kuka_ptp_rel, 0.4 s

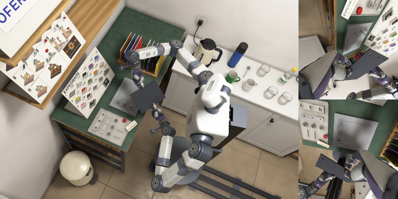R joints 69 52 -63 93 108 -105 85, 453 -203 236, -69 61 -39, 29 -26 -92, 10, tips 15 34 124, 23 59 126, 6 59 125, -10 41 63, -22 40 58. L joints 29 30 -83 131 -15 -43 -137, 353 -116 183, 44 -83 34, -27 24 93, 0, tips 15 -40 124, 24 -51 126, 7 -52 124, -10 -42 56, -22 -42 51. Torso joints 777. Camera 398 645 1703, -1 -46 -89, -98 -17 10

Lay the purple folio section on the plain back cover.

R: PTP_REL {A1 1.97, A2 7.05, A3 1.66, A4 1.68, A5 -7.42, A6 -1.69, A7 -11.40}
R: GRIP(10.0)
R: SET_ring({ring_x 0.0, ring_y 0.0, ring_z 1.6})
L: PTP_REL {A1 0.17, A2 -1.17, A3 0.17, A4 -0.41, A5 0.80, A6 -1.84, A7 0.19}
L: GRIP(0.2)
